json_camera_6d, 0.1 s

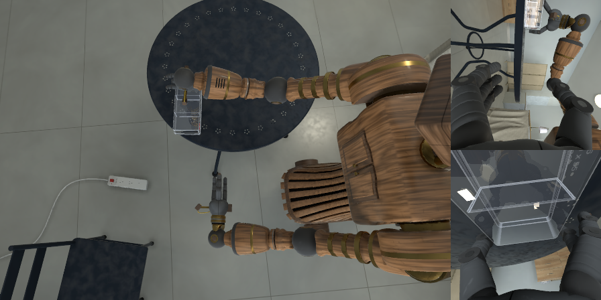R -162 -295 1253, -6 -17 98, -100 -3 -7, 105, tips 0 -63 146, 23 89 139, 0 59 147, -23 89 139. L -24 121 1182, 3 -97 24, 0 -24 -97, 84, tips 0 52 145, 23 -50 147, 0 -50 147, -23 -50 147. Camera 1919, 0 -25 -97
{"right": {"position": [-0.162, -0.295, 1.253], "rotation": [-0.040, 0.985, 0.167, -0.997, -0.029, -0.068], "gripper": 0.105, "thumb": [0.000, -0.063, 0.146], "index": [0.023, 0.089, 0.139], "middle": [0.000, 0.059, 0.147], "ring": [-0.023, 0.089, 0.139]}, "left": {"position": [-0.024, 0.121, 1.182], "rotation": [-1.000, -0.025, 0.009, -0.002, -0.245, -0.970], "gripper": 0.084, "thumb": [0.000, 0.052, 0.145], "index": [0.023, -0.050, 0.147], "middle": [0.000, -0.050, 0.147], "ring": [-0.023, -0.050, 0.147]}}

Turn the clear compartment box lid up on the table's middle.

{"right": {"position": [-0.141, -0.274, 1.249], "rotation": [-0.029, 0.999, 0.013, -0.997, -0.028, -0.066], "gripper": 0.090, "thumb": [0.000, -0.055, 0.147], "index": [0.023, 0.082, 0.143], "middle": [0.000, 0.044, 0.148], "ring": [-0.023, 0.082, 0.143]}, "left": {"position": [-0.025, 0.110, 1.181], "rotation": [-1.000, -0.023, 0.008, -0.002, -0.245, -0.970], "gripper": 0.084, "thumb": [0.000, 0.052, 0.145], "index": [0.023, -0.050, 0.147], "middle": [0.000, -0.050, 0.147], "ring": [-0.023, -0.050, 0.147]}}
